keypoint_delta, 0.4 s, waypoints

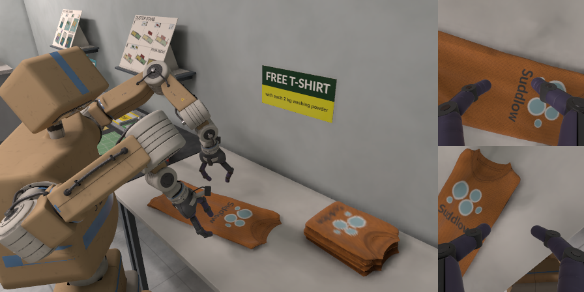R -61 658 820, 49 85 22, -4 27 -96, 52, tips 0 -35 146, 0 34 147. L -35 657 1071, 12 96 26, 96 -5 -27, 52, tips 0 35 146, 0 -34 146. Base. Camera 1579, -2 44 90, 100 5 0

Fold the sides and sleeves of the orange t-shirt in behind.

R473536541473482541542471553t500500500i500500500 L500528503517492506516490530i500500500 B500500500
